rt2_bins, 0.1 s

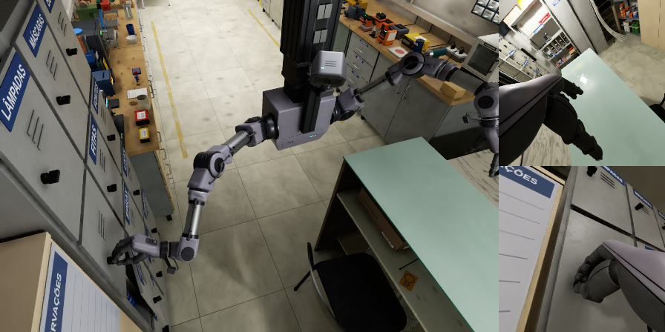R 409 -868 1306, 2 -95 -31, -43 -29 85, 6, tips 12 34 124, 21 53 124, 5 57 125, -12 59 122, -29 52 109. L 593 425 1460, 0 0 -100, -100 0 0, 96, tips 15 12 123, 26 -105 124, 5 -106 125, -16 -106 122, -40 -102 103. Base. Camera 982 -620 2248, -63 24 -74, 36 93 0

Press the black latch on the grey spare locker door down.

0 127 128 129 126 97 128 255 128 128 128 128 128 128 128 128 128 128 128 128 128 128 128 128 128 128 128 128 128 0 128 128 128 128 128 128 128 128 128 128 128 128 128 128 128 128 128 128
